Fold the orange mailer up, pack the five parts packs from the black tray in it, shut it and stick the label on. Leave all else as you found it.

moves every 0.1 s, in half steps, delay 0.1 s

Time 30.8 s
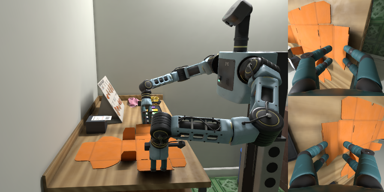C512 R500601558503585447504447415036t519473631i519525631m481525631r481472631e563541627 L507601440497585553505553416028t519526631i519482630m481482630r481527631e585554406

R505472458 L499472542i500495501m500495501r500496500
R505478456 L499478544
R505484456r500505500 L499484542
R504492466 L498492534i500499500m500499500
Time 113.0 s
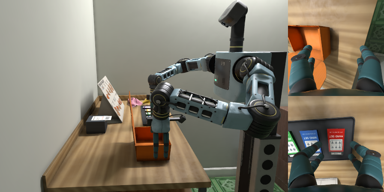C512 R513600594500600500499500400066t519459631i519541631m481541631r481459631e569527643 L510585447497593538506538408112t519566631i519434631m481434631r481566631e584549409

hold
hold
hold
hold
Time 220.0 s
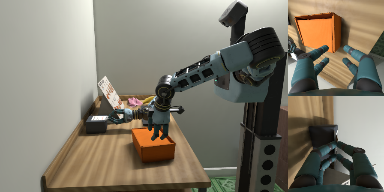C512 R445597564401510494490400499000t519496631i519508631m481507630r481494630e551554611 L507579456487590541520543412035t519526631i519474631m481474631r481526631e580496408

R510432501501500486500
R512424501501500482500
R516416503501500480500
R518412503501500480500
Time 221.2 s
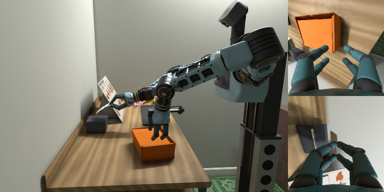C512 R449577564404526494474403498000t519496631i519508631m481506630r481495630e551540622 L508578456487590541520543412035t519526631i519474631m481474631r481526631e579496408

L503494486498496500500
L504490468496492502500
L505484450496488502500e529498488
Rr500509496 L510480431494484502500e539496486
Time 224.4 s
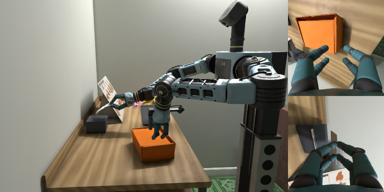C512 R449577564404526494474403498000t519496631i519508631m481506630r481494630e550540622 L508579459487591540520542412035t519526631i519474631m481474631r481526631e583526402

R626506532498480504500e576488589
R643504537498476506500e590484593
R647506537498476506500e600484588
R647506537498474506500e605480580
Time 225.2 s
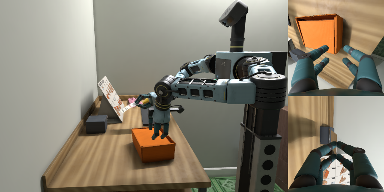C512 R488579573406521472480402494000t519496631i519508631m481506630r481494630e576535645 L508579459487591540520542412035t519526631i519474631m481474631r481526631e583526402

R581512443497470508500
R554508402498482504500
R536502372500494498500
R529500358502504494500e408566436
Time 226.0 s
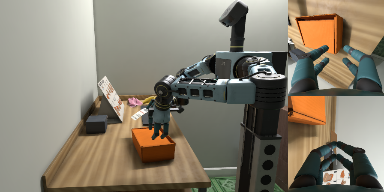C512 R504580542409521464481402493000t519496631i519508631m481506630r481494630e568545636 L508579459487591540520542411035t519526631i519474631m481474631r481526631e583526402

R533494354503516488500e424572344 L490510531
R533492352503516490500e440566333 L476522558
R531492354503514490500e455556326 L465534582
R529494360503514490500e471544329 L464536590
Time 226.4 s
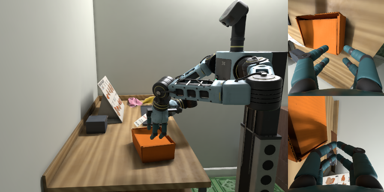C512 R508580519408527472474404493000t519496631i519508631m481506630r481494630e555557614 L506581464487591540520542412035t519526631i519474631m481474631r481526631e581527403

R524494398 L472526570
R518494441 L487514543
R511496477500502498500
hold
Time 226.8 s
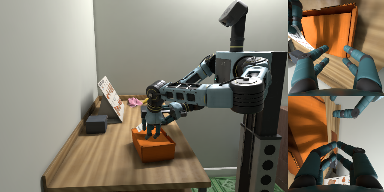C512 R511579504407531477470405493000t519496631i519508631m481506630r481494630e551563592 L501585473488591540520542412035t519526631i519474631m481474631r481526631e572530408

hold
hold
hold
R502498502
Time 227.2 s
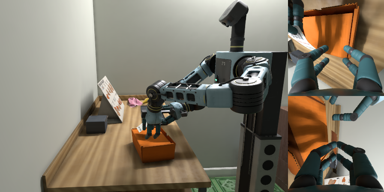C512 R511579503408531478470405493000t519496631i519508631m481506630r481494630e551563591 L501585474487591540520542412035t519526631i519474631m481474631r481526631e571530409

R504510502500500498500
R504534502502500494500
R506552502503500490500 L497500522
R510558501503500490500 L489502555
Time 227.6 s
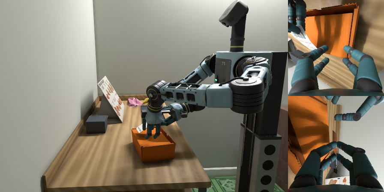C512 R512582503408532478468405493000t519496631i519508631m481506630r481494630e552563591 L501585474487591540520542412035t519526631i519474631m481474631r481526631e572530409

R516552505503500488500 L481506587
R518544507503500486500e508508501 L477506608
R516532507503500486500 L475508616
L477508618
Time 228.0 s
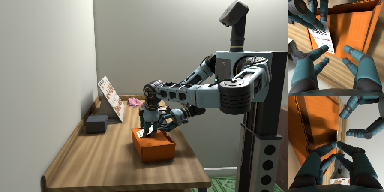C512 R514590503410539479462408491000t519496631i519508631m481506630r481494630e554566591 L498586486488591540520542411035t519526631i519474631m481474631r481526631e565532414

L480516605e440510566
L485530585
L490540559
R502502502 L494542532
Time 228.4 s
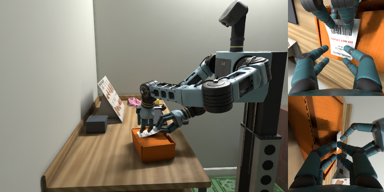C512 R515592504412542479459409490000t519496631i519508631m481506630r481494630e554566591 L495589501488591540520542411035t519526631i519474631m481474631r481526631e556534424

R500502500 L499534514
hold
Lt500503501
L502514504
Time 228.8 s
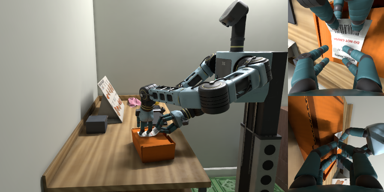C512 R514593504412542479459409490000t519496631i519508631m481506630r481494630e554566591 L494593504487591540520542411032t519523630i519474631m481474631r481524631e554536427

Lt500505502r500503500
Lt500506502
Lt500507502
Rt500505498i500493497m500495498r500504498 Lr500504501
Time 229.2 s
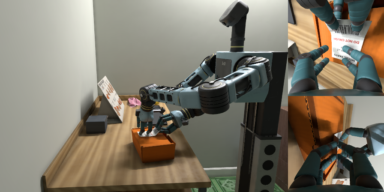C512 R514593504412542479459409490000t519496631i519508631m481507630r481494630e554566591 L494593504488591540520541411032t519523630i519474631m481474631r481524630e554536427

Rt499500500i500499500m500499500r500501500 Lt500508502
Rt500498500i500502500m500502500r500498500 Lt500508503r500505502
Rt500496500i500504500m500504500r500496500 Lt500509503
R502498502t500488500i500511500m500511500r500489500 Lt500509503
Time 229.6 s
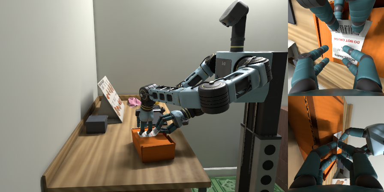C512 R514592504412542479459409490000t518494632i519509631m481508631r481492631e554566591 L494593504488591540520541411033t519524630i519474631m481474631r481525631e553536427

Rt500487499i500508500m500510500r500487500 Lt500509502r500505501
Rt500487498m500506500r500488499 Lt500510502
Rr500489499
Rt500494499r500489500
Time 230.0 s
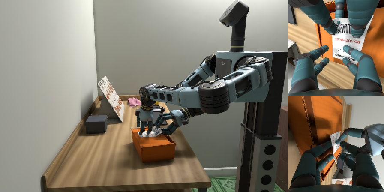C512 R514592503412542479459409490019t518482630i519517631m481517631r481485630e554566591 L494593504488591540520541411034t519524631i519474631m481474631r481525631e553536427

Ri500497499m500499500r500495501 Lt500510502r500505501
Rt500507499i500487495m500489496r500507498 Lt500511502
Rt500517496i500475489m500477490r500520492
R502504502498500500500t500525491i500467481m500468481r500530483
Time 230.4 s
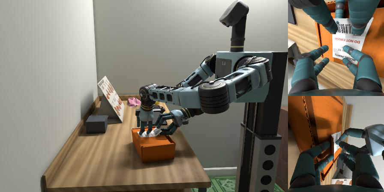C512 R514592503412542479459409490015t518481629i519512629m481512629r481487629e554566591 L494593504488591540520541411034t519524631i519474631m481474631r481526631e553536427

Rt500517493i500478487m500478487r500525485 Lt499512502
Rt500493504i500517506m500516506r500491503 Lr500505501
Rt500491504i500521506m500519506r500489503
Rt500489505i500523507m500522507r500487504 Lt500512502
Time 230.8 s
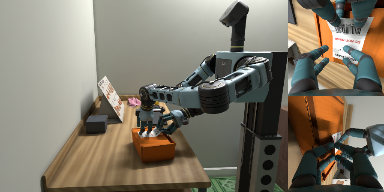C512 R515592504412543479458410490001t518489628i519506628m481506628r481490629e554566591 L494593504488591540520541411035t518525631i519474631m481474631r481526631e553536427

Rt500491504i500510503m500510503r500489503
Rt500493503i500499500m500501500r500491502 Lt500512502
Rm500496499
Rt501495501
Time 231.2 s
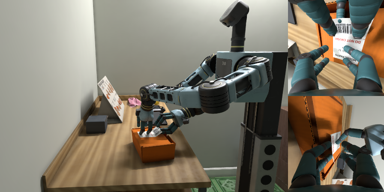C512 R515591504412542478459409490022t518482632i519520632m481521632r481483631e554566591 L495593504487591540520541411035t518526631i519474631m481474631r481527631e553536427

Rr500493501
hold
Rt500502499
Rt499504499 Lt501512501
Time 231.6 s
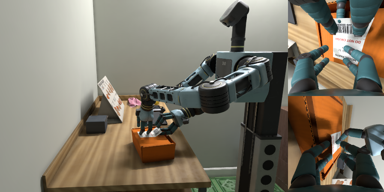C512 R515592504412543478459410490024t519478633i519518631m481518631r481483631e554566591 L495593504487591540520542411035t518526631i519474631m481474631r481527631e553536427

R500504502t499505499
R504502502t500503499
R506500504r500492501 Lr500504501
R510500503
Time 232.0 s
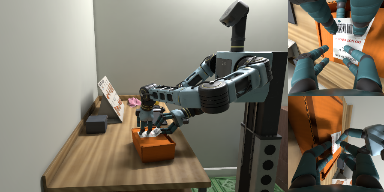C512 R515592504412543479459410490019t519482631i519518631m481518631r481483631e554566591 L494593504487591540520542411036t519526631i519474631m481474631r481526631e553536427

R512498505
R514498505r500494500 Lr500504502
R516498505
R516498505r500497499
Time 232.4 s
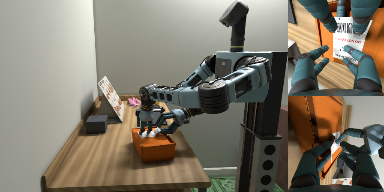C512 R516591504412542478459409490019t519483631i519518631m481518631r481479632e554566591 L494593504487591540521542411035t519526631i519474631m481474631r481526631e553536427

R518496505r500499499
R518496505r500500499 Lt500512502
R518496507r500502499
R518494507r500504498 Lt499512502
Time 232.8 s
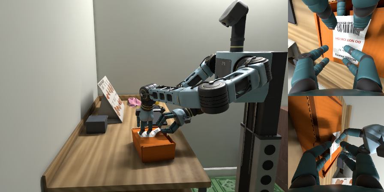C512 R517591504412542478459409490019t519483631i519518631m481518631r481477633e554567592 L494593504487591540521541411035t519526631i519474631m481474631r481525631e553536427

R516494505r500504499 Lr500505501
R510496503r500504500 Lr500505501
R508496501r500503500
R506496502
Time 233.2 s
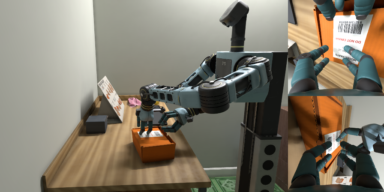C512 R520590505412542478459409490019t519483631i519518631m481518631r481481631e555567592 L495593505487591540520542411036t519526631i519474631m481474631r481526632e553536427

hold
hold
Lr500506500
hold
hold
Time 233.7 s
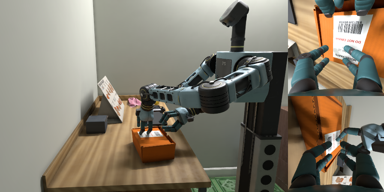C512 R521589505412542478459409490019t519483631i519518631m481518631r481482631e555567592 L495593505487591540520542411036t519526631i519474631m481474631r481526631e553536427

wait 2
R500502500
hold
Lt500511501
hold
Lr500504501
Lt500511502
hold
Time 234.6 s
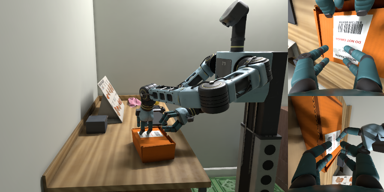C512 R520589505412542478459409490019t519483631i519518631m481518631r481482631e555567592 L495593505487591540520542411036t518526631i519474631m481474631r481526631e553536427

R502502504
R519510523502500496500
R539520544503500492500e510502535 Lt500511502r500504502
R545544549503500490500e517506541
R537564542e520510537 L504514500
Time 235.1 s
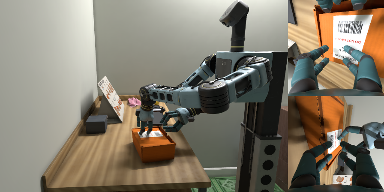C512 R523591508413544478458410490019t519483631i519518631m481518631r481482631e556568594 L495593504488591540520542411036t518526631i519474631m481474631r481526631e553536427

R518580525e521514523 L518514505
R501580512e517514509 L535512510
R496560504 L553512515
L567512518
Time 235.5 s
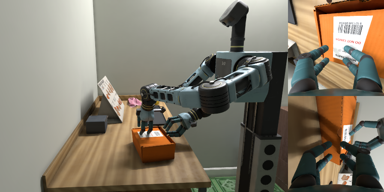C512 R527601513414546479455411489019t519483631i519518631m481518631r481482631e559569599 L496592505487591539520541411036t518527631i519474631m481474631r481526632e554536426

Rm500494499 L569512518t501509501
Ri500490498m500490498 L563512516r500503500
Ri500487497m500487497 L539500508498500498500t501506501r500502500
Ri500484497m500485497 L512490497490500497500r500501499
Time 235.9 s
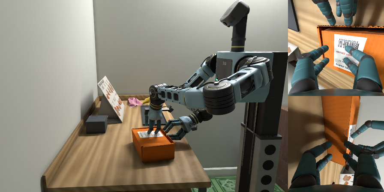C512 R527604513413545479456411490028t519483631i519527633m481527633r481482631e560570599 L506592508487591540520542411039t518529632i519474631m481474631r481528632e556536424

Ri500483496m500483496 L479488483478500493500t501505501
Ri500481495m500481495 L456494471467498490500t500497499i500504499m500504499r500494498
Ri500479495m500480495 L444500463459498489500t500488497i500511497m500511497r500486497
R494514500i500478494m500478494 L441508462453498489500t500480495i500521493m500521493r500476493
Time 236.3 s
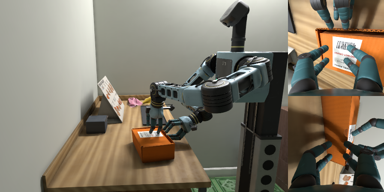C512 R527604513413544479457410490028t519483631i519527633m481526633r481482631e560570599 L505591506489594531521533408043t519533632i519475631m481475631r481528631e554534426

Ri500477494m500477494 L450518471453498489500t500497500i500497501m500497501r500501501
Ri500476493m500476493 L465530482455498489500i500491502r500508502
Ri500475492m500475492 L494526494467498492500e471490554
Ri500474491m500474492 L522518505
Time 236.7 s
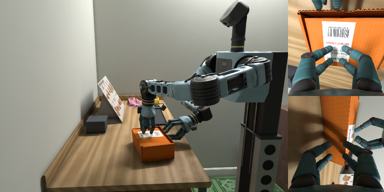C512 R527603513413544479457410490026t519483631i519525633m481525632r481482631e560570599 L498594501495600508523509403026t519523631i519481630m481481630r481519630e547532436

Ri500473491m500473491 L545510509490500499500
Ri500472490m500473490 L559510512496500500500r500503500
Rm500472490 L561508514m500499500r500503500
Ri500471489m500471489 L561508514
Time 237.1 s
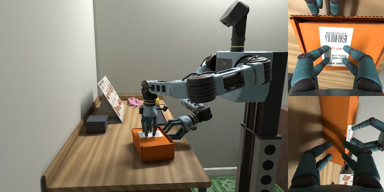C512 R527603513413543479458410490024t519483631i519523632m481523632r481482631e560570598 L502595501497600499524500403034t519525631i519475631m481475631r481525631e546531439

Ri500470488m500470489 L545508509t500502500m500499500r500501500
Ri500469488m500470488 Lr500499500
Ri500469487m500469487 Lm500499500
Ri500468486m500469487 Li500499500
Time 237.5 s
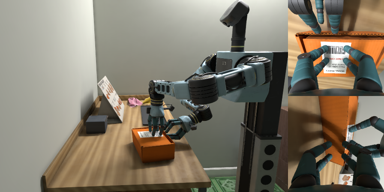C512 R527603513412543478458410490023t519483631i519522632m481522632r481482631e559570598 L510596503496600499524500403035t519526631i519475631m481474631r481527631e547531437

Rm500468486 L502506500
Ri500468485m500468486
Rt500494500i500473487m500473488r500494500 L502500498t500506500i500493500m500493500r500505500
Rt500486500i500482490m500482491r500486500 L501474488502500500500t500507500i500492500r500506500
R498518504i500484491m500484491r500487500 L504444470504500500500t500507500m500492500r500507500
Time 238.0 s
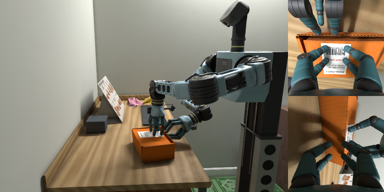C512 R527602513412543479458410490023t519482631i519521632m481521632r481482631e559570598 L510596503496600499524500403038t519527631i519473631m481473631r481527631e547532437

R503492516i500485492m500486492 L508434435510500501500t500502500i500498500m500497500r500503500
R508456532i500485493m500486493 L514442399516500503500t500499500m500500501e566472398
R511426545i500488495m500488495 L520458373520500505500i500501500m500501500r500499500e595474376
R509406554i500502500m500504501 L525464360520502505500
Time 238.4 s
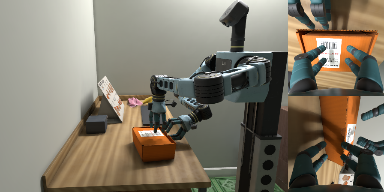C512 R527602514414546479456411489030t519469631i519515627m481515627r481469631e559569600 L511588495496600503524504403049t519533631i519468631m481467631r481532631e551528428

R488416567i500517506m500517506 L529468356522502505500m500501500
R459436581500500502500i500519506m500519506e495444586 L529468354522502505500
R428460593500502504500i500516504m500514504e502432602 L527470354522500505500
R410474598498502506500m500508502e513426605 L523474360520500505500
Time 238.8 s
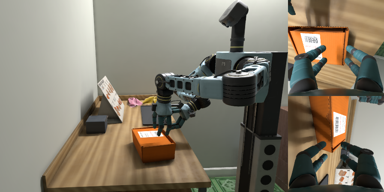C512 R526589523414547479454412489037t519469631i519522629m481523630r481469631e558564610 L514582474493599515523517404048t519532631i519468631m481468631r481531631e569525409

R404484602498502506500e524426603 L518480399
R402486602498500506500m500502500e532428594 L512488441
R402488604498500506500e535430586
R404488600 L504498494500500500500
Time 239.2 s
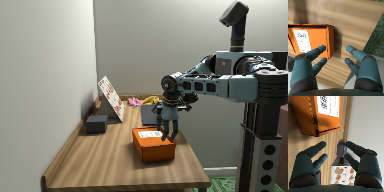C512 R512586538413544479457410489046t519469631i519531631m481531631r481469631e561553626 L517579456491597524522526406048t519532631i519468631m481469631r481531631e586522401

R430492574
R461494545
hold
hold
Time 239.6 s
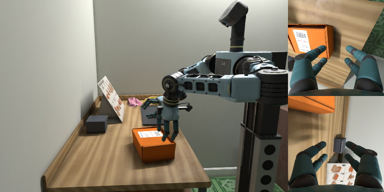C512 R499585551412543478458410490046t519469631i519531631m481531631r481469631e565545635 L517579456491597524522526406048t519532631i519468631m481469631r481531631e587522401

hold
hold
hold
hold
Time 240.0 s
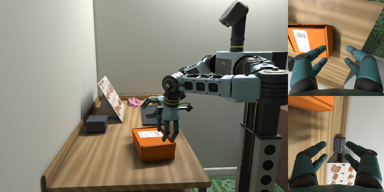C512 R499584551412543478459410490046t519469631i519531631m481531631r481469631e566544636 L517579455491597524522526406048t519532631i519468631m481469631r481531631e587522401

R504500500
hold
hold
R504500502
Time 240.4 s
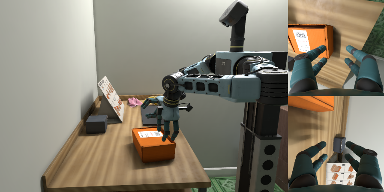C512 R499585551412543478459410490046t519469631i519531631m481531631r481469631e566544636 L517579456491597524522526406048t519532631i519468631m481469631r481531631e587522401

hold
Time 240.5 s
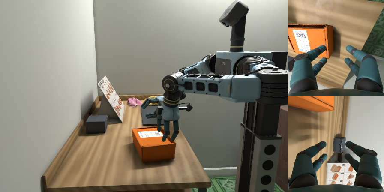C512 R499585551412543478459410490046t519469631i519531631m481531631r481469631e566544636 L517579455491597524522526406048t519532631i519468631m481469631r481531631e587522401

hold
hold
hold
hold
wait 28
done
